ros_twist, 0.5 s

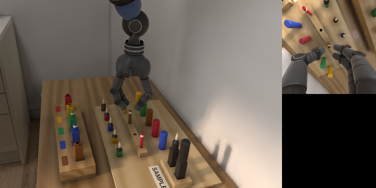R 778 49 100, 0 -1 -100, -93 37 0, 24, tips 0 -24 177, 15 22 178, -15 22 178. Camera 718 -651 517, 11 87 -47, 99 -9 6

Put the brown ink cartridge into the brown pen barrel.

twist: {linear: {x: 0.001, y: 0.000, z: -0.036}, angular: {x: 0.00, y: 0.00, z: 0.00}}
gripper: {position: 0.024}
thumb: {thumb_x: 0.000, thumb_y: 0.000, thumb_z: 0.000}
index: {index_x: 0.000, index_y: 0.000, index_z: 0.000}
middle: {middle_x: 0.000, middle_y: 0.000, middle_z: 0.000}
